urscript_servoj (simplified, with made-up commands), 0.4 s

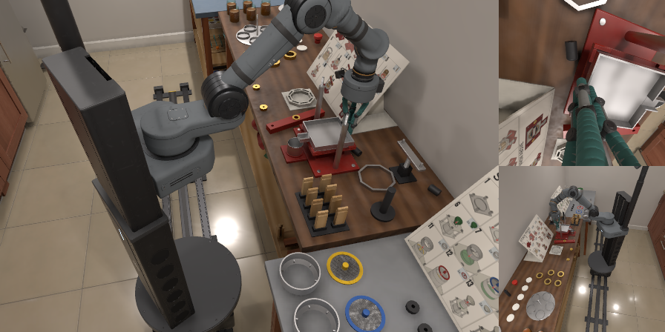R joints 20 0 40 90 -16 61 20, 588 -189 878, -3 2 -100, -83 -55 1, 8. Torso joints 722. Base. Camera -219 -708 1648, 42 55 -72, 79 -62 -1
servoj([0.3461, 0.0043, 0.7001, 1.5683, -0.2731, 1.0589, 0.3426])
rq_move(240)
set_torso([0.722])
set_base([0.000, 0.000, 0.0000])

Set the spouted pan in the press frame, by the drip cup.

servoj([0.3460, 0.0021, 0.6822, 1.5508, -0.2934, 1.1093, 0.3323])
rq_move(215)
set_base([0.000, 0.000, -0.0003])
